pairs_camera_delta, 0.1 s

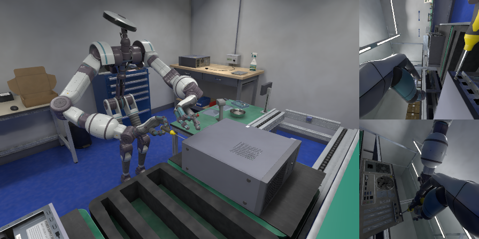R -80 51 1062, 66 21 -72, 50 -84 21, 14, tips 21 39 153, 33 73 154, 8 75 154. L 54 30 872, 38 76 -53, 77 6 64, 24, tips 21 -27 153, 22 -89 155, 9 -54 93. Base. Camera 1496, -1 -91 -41

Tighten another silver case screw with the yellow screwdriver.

R: position x=+2 y=+1 z=-1 rotation rx=+19.9 ry=+9.0 rz=-19.1 grip=-13 thumb thumb_x=+2 thumb_y=+19 thumb_z=-6 index index_x=-2 index_y=-12 index_z=-4 middle middle_x=+0 middle_y=-7 middle_z=-2 | L: position x=+1 y=+1 z=+0 grip=-1 thumb thumb_x=+0 thumb_y=+0 thumb_z=+0 index index_x=+0 index_y=+0 index_z=+0 middle middle_x=+0 middle_y=+0 middle_z=+0 | base forward=+0 left=+0 turn_left=+0.0
